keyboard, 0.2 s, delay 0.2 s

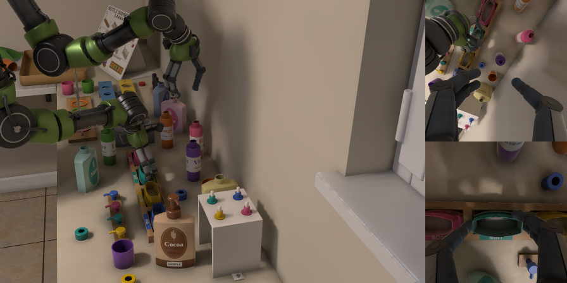R -196 762 1328, 22 97 3, 37 -6 -93, 72, tips 0 -47 145, 12 34 146, -12 50 146. L -75 511 1337, -1 100 1, 76 0 65, 53, tips 0 36 145, 12 -34 147, -12 -35 147. Base. Camera 812, 0 45 89, 100 0 0

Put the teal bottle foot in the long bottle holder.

R> x15 thumb 0 -3 0 middle 0 4 0 L> a1 f1 w6 z4 thumb 0 3 0 index 0 -4 0 middle 0 -4 0
